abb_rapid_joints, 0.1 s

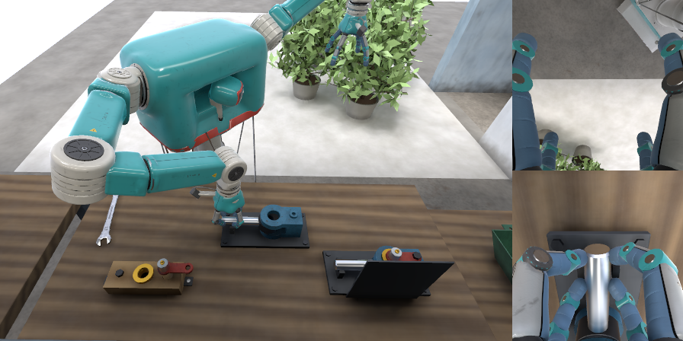R joints 85 57 -94 120 86 -71 -10, 370 -204 59, -3 -4 -100, 0 100 -4, 31, tips 0 -21 121, 22 0 123, 0 23 123, -23 0 123. L joints 143 100 -114 121 -57 98 -46, 309 371 349, 0 0 -100, 0 -100 0, 126, tips 0 73 123, 73 0 123, 0 -73 123, -73 0 123. Torso joints 462. Base. Camera 758 -487 727, -50 50 -70, 70 72 1
T_ROB_R: MoveAbsJ [84.7,57.1,-93.8,120.1,85.9,-71.1,-10.0], vmax, fine, tool0;
T_ROB_R: g_MoveTo 30.7;
T_ROB_R: Set_thumb [0.0,-21.3,121.2];
T_ROB_R: Set_index [22.4,0.0,123.0];
T_ROB_R: Set_middle [0.0,22.8,122.8];
T_ROB_R: Set_ring [-22.8,0.0,122.7];
T_ROB_L: MoveAbsJ [143.0,100.0,-114.5,121.3,-57.0,98.2,-45.8], vmax, fine, tool0;
T_ROB_L: g_MoveTo 126.1;
T_ROB_L: Set_thumb [0.0,72.7,123.1];
T_ROB_L: Set_index [72.8,0.0,123.1];
T_ROB_L: Set_middle [0.0,-72.8,123.1];
T_ROB_L: Set_ring [-72.8,0.0,123.1];
Set_torso [462.1];
Set_base [0.0,0.0,0.0];

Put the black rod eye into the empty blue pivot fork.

T_ROB_R: MoveAbsJ [84.3,56.5,-93.4,119.3,85.0,-70.1,-10.0], vmax, fine, tool0;
T_ROB_R: g_MoveTo 15.9;
T_ROB_R: Set_thumb [0.0,1.6,108.3];
T_ROB_R: Set_index [-13.5,0.0,98.0];
T_ROB_R: Set_middle [0.0,-12.6,99.1];
T_ROB_R: Set_ring [11.7,0.5,99.2];
T_ROB_L: MoveAbsJ [143.1,100.1,-114.5,121.4,-57.0,98.2,-45.8], vmax, fine, tool0;
